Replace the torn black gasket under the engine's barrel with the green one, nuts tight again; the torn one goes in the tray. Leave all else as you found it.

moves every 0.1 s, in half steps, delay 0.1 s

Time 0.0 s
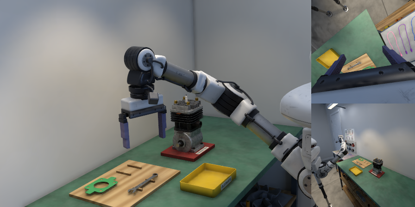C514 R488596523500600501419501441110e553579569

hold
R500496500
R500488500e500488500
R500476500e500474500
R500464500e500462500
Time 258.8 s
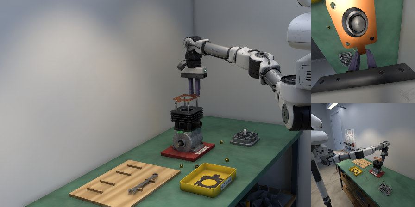C514 R538609706501600500416501553020e595566638

R500518500
R500522500
R500532500
R500540500
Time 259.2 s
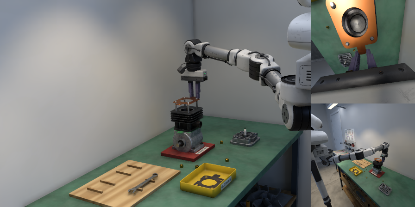C514 R538613706501600500415501553020e597569639

R500540500
R502532500
R502520500
R500510500
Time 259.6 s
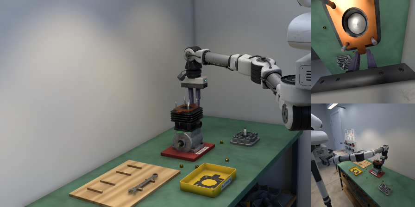C514 R538621706501600500415501553020e599572640

hold
hold
hold
R500500498500500500517
hold
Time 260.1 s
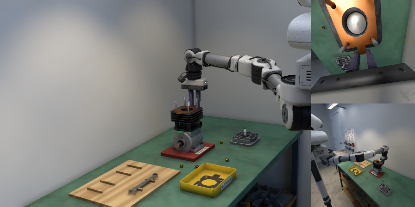C514 R538621706501600500415501553020e599572640

R500500500
hold
hold
hold
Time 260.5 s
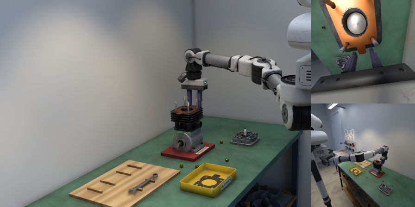C514 R538621706501600500415501553037e599572640

R500478500500504500500
R500440500500510500500
R504408500500520500540
R514396501500534500540
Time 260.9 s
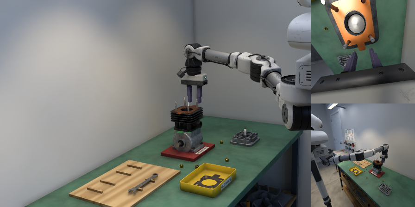C514 R538611706501600500420501560037e596567639

R545416506500544500540
R587458513500548500540
R620490518500548500530
R628500519500546502500
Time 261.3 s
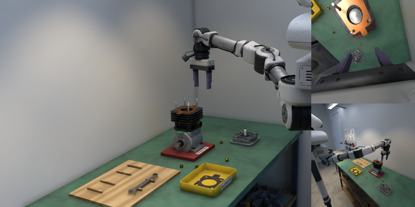C514 R555600708501600500444500583083e607561638

R626502517500546500500
R626502517500546500500
R620508516500546500500
R610518515498548500500
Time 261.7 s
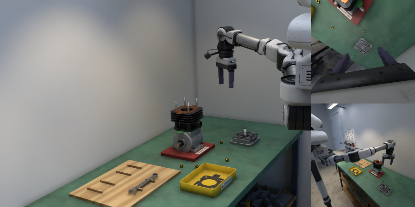C514 R581600712500600501475499597084e626560635

R587540513498548500500
R565564509500546500500
R541586507500546500500
R520606504500546500500
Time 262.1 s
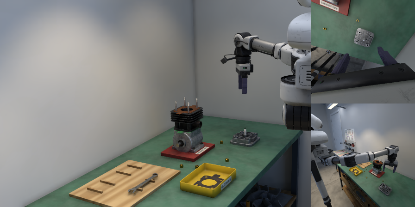C514 R596613713500600500510500599084e637566634

R506620501500546498500
R502628500500546498500
R500624500500546500500
R500616500500542500500
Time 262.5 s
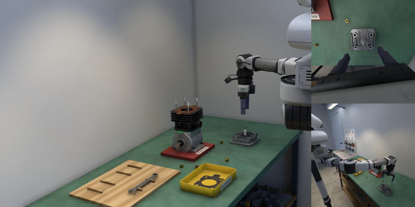C514 R597639714501600500543500590084e640577635

R500586500500530500500
R498542500
hold
hold
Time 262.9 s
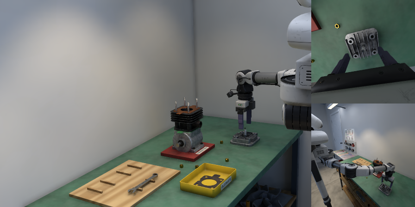C514 R597650714501600500554500584084e640583636

hold
hold
R500512500
R502526500
R502544500
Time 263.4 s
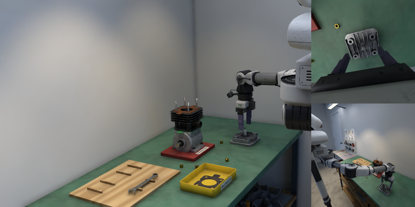C514 R597653714501600500554500584084e640584636

R500552500
R500546500
R500534500
R502526500
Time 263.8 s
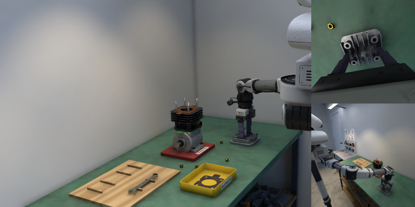C514 R597662714501600500554500584084e640589636

R500522500
R500514502
R500508500
R500504500
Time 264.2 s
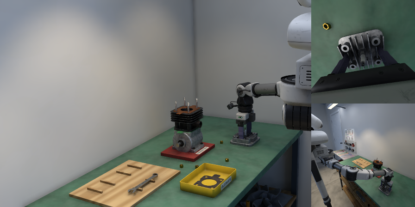C514 R597665714501600500554500584084e639590636

hold
R500500500500500500481
hold
hold
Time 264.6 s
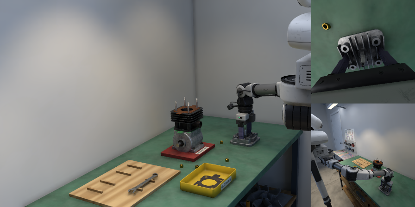C514 R597666714501600500554500584079e639590636

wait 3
R500490500
R500476500
R500434500
R500394500
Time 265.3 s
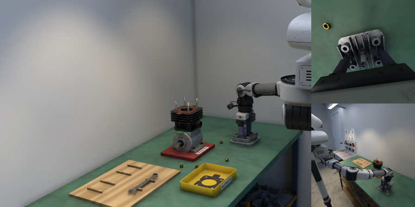C514 R597663714501600499554500584079e640588636

R494370499
R486372495
R473378490
R463382485
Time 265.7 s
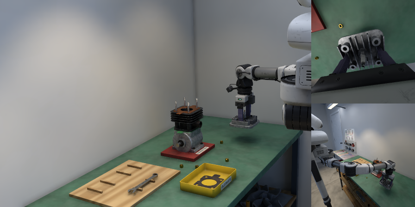C514 R595638713501600500554500584079e639575635

R454384482
R450388482
R446392480
R442400479
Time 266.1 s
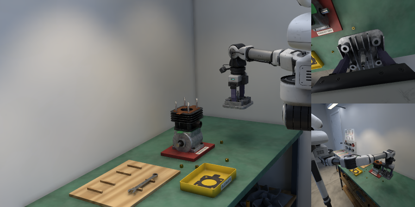C514 R585614710501600500554500584079e633563634

R436414473
R427432466
R414454459
R404472454
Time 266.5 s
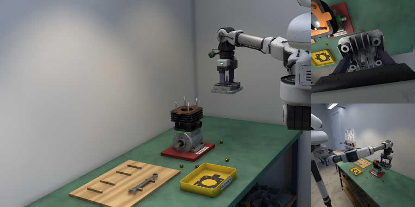C514 R571598704501600500554500584079e624556634

R397486448
R393494447
R391496445
R397498446
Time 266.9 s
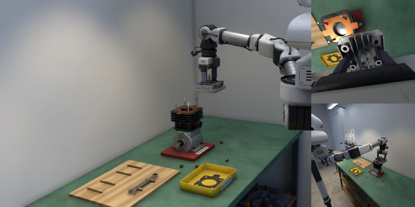C514 R548596693501600500554499584079e613554635

R424514460
R456528478
R483526491
R496514496
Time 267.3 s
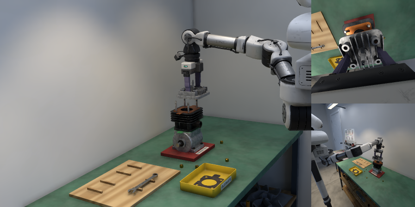C514 R534600686501600500554499584079e607556636

hold
R502498500
hold
hold
R491494507
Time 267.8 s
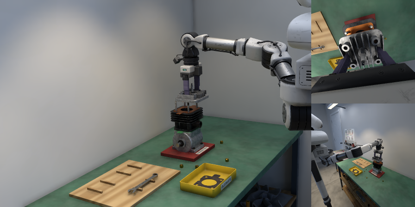C514 R534602686501600500554499584079e608556636

R479494514
R473496516
R475496516
R483494511
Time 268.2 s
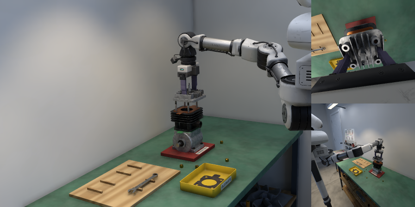C514 R530602689501600500554500584079e600558636

R488494505
R496500502
R498506500
R502510500
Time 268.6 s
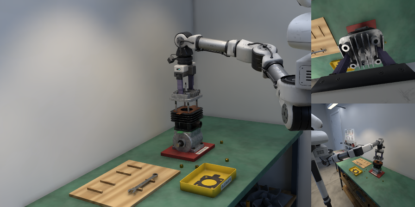C514 R528602690501600500554499584079e598558636

R502510500
R500516500
R500524498
R500532498
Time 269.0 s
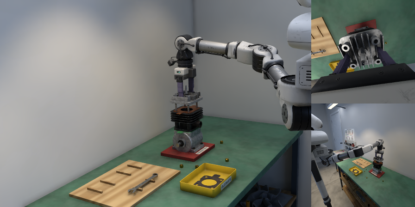C514 R527606690501600500554499584079e599560637

R502534500
R502528500
R502518500
R500508500
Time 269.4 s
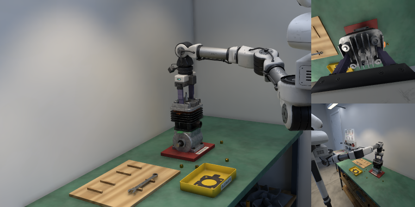C514 R528614690501600500554499584079e601563638

R500502500
R500500498
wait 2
R500504500500500500510
R500504500500500500505
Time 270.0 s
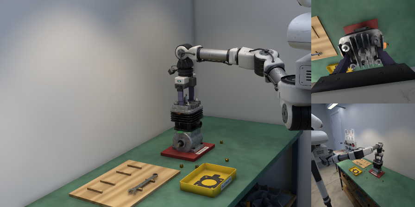C514 R528614690501600500554499584079e601564638

hold
hold
R500482500
R500448500
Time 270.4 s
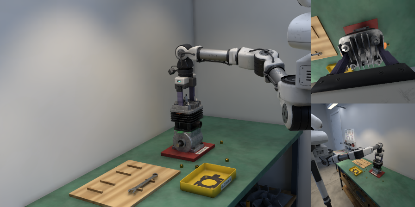C514 R528614690501600500554499584084e601563638

R497424488500494500460
R493422466500486500460
R487444437500482500460
R480474405500482500469e529466490
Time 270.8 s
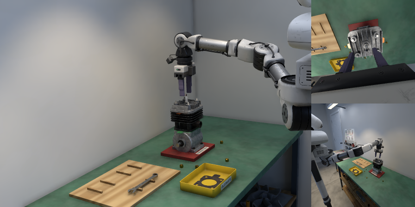C514 R526599683501600500547499588044e601556636

R474494386498482500500
R472502380498480500500
R474512388498480500500
R478526404498480500500e505522510
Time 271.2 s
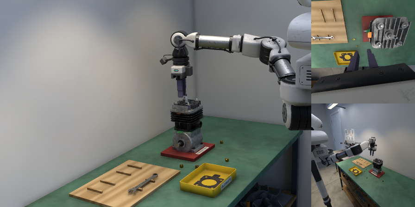C514 R520599659501600500534499594024e606551634

R481544423498482500500e501540516
R485568443500482500500e499542516
R491588465500480500500
R497606484498480500500
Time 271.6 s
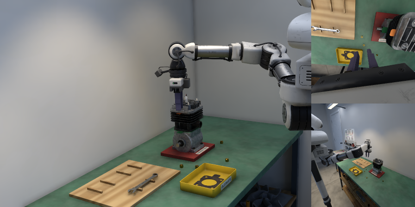C514 R517612647501600501521499598024e606560637

R500618496498482500500
R500622500500482500500
R500622500500480500500
R500622500500480500500
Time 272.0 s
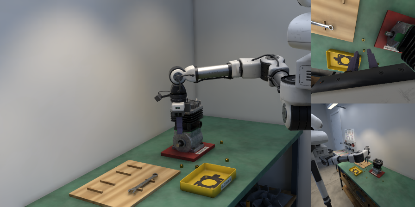C514 R517638646501600500507500600024e606572641

R500616500500484502500
R500602500500486502500
R500572500500490500500
R500534502
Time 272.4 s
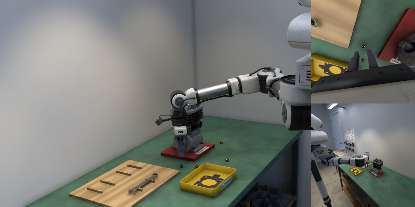C514 R517659646501600500496500600024e605583642

hold
R500498500
hold
hold
R500516502500500500496
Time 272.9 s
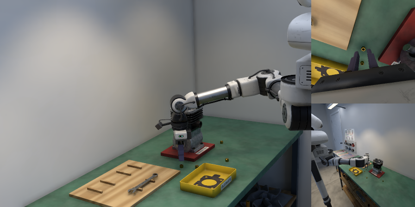C514 R517660646501600500496500600024e605584642

R502532502
R502540500
R500536500
R500524500
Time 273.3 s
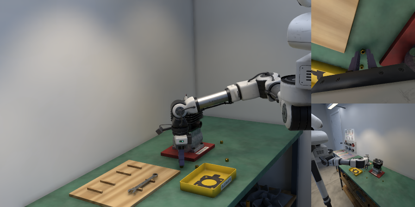C514 R517667646501600500496500600020e604587642

R500514500
hold
R500502500500502500500
R500500500500502500480
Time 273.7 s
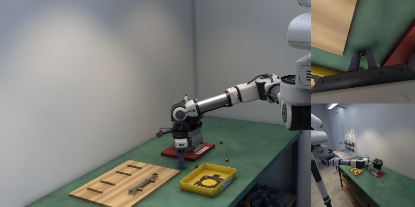C514 R517669646501600500496500600020e604588642

hold
hold
hold
hold
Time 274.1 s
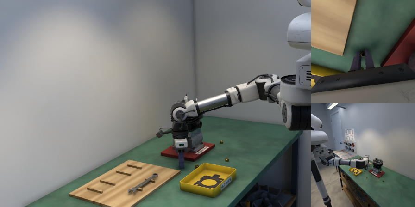C514 R517669646501600500497500600012e604588642

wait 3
R500484500500492500500
R500466500500484502500
R500436500500472502500
R500410500500460500500
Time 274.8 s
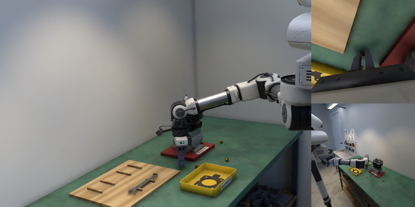C514 R517664646500600500489500599012e606585642

R500388500500452500500
R502382500500448500500
R502380500500446500500
R500380498500446498500
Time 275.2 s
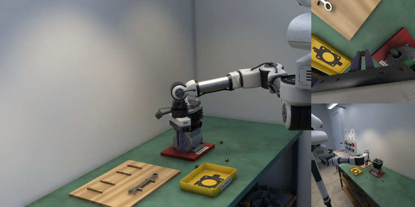C514 R518641646500600500454500589012e607573641

R500380498500446498500
R500382502500446500500
R503388510500446500500
R508400519500446500500
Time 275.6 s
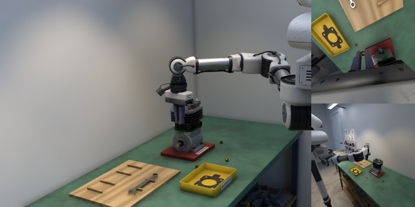C514 R518615646500600500424500564012e607563638

R517422537500446500500
R525442556500446500500
R535464577500446500500
R542482595502446500500
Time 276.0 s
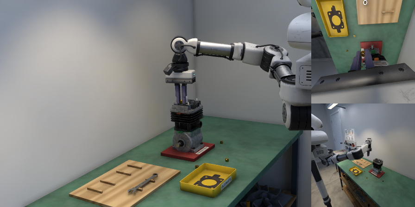C514 R522599655500600499405500530012e608560638

R547494606502446500500
R547498610502446500500
R547502610502444500500
R547504606502446500500
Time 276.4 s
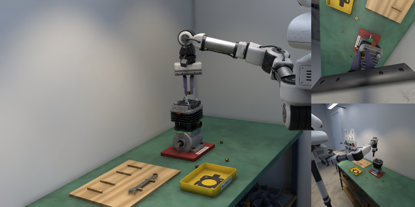C514 R532598678500600499400500491012e609563638

R537516585502454500500
R525528558502466500500
R512522529502480500500
hold
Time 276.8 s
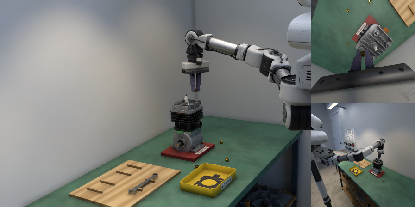C514 R539602693500600499408500462012e607566639

R500500500
hold
hold
hold
R500512498
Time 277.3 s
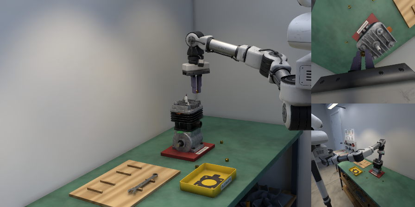C514 R539602694500600500408500461012e607566639

R498522498
R498526500
R500522500
R502518500
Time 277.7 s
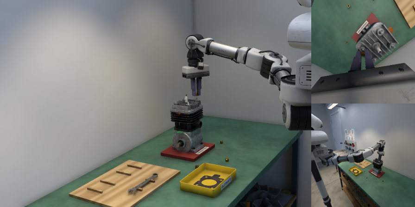C514 R539606693500600500408500460012e608568640

R500512500
R500510500
R500508500
R500506500
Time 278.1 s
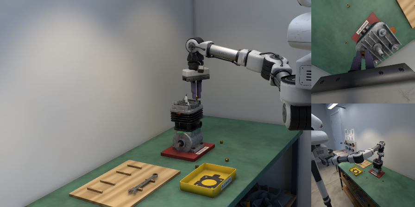C514 R539609693500600500408500461012e609570640

hold
hold
R500500500500548500500
R500500500500594500500
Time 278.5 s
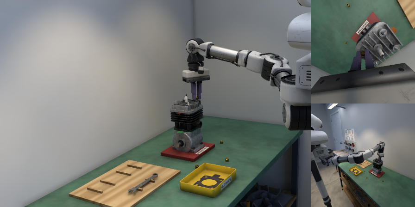C514 R539609694500600500407500464012e609570640

R500500500500614500500
R500500500500616500500
R500500500500618500500
R500500500500618500500
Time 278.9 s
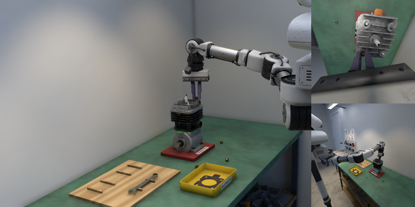C514 R539609694501600500410500544012e609568640

R498500500500618500500
R498500500500618500500
R498500500500616502500
R498500500500616502500
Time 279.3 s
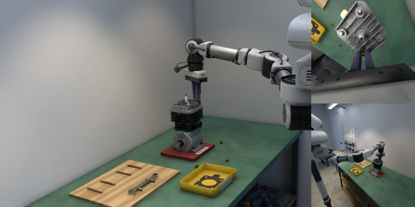C514 R539610693501600500475500597012e609567639

R498500500500618502500
R498500500500618502500
R498500500500618500500
R498500500500618500500
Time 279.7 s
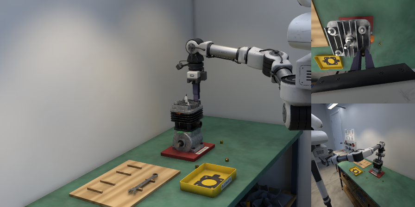C514 R539610693501600500557499582012e609565639

R498500500500616502500
R500500500500616502500e500498502
R500500500500618500500
R500500500500618500500
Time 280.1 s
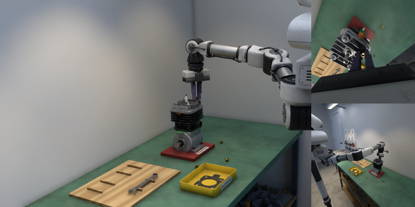C514 R539610693501600500599499511012e609563638

R500500500500618500500
R500500500500618500500
R500500500500618500500
R500500500500616500500
